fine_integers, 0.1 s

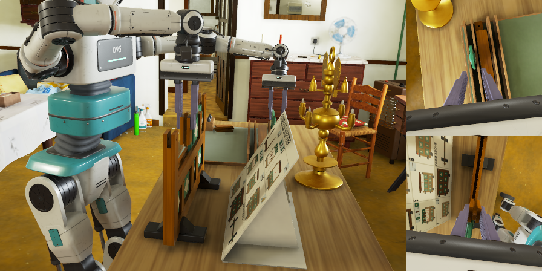R 476 -188 248, 0 0 -100, -97 -23 0, 24. L 585 440 136, 9 -36 -93, -97 -26 0, 36. Base. Camera 914 -1184 546, -35 89 -29, 93 37 3
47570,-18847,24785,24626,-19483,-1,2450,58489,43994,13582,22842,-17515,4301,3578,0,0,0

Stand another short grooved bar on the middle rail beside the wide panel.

47783,-18709,24658,24604,-19485,-25,140,58460,43981,13612,22834,-17513,4310,3578,-3,8,3
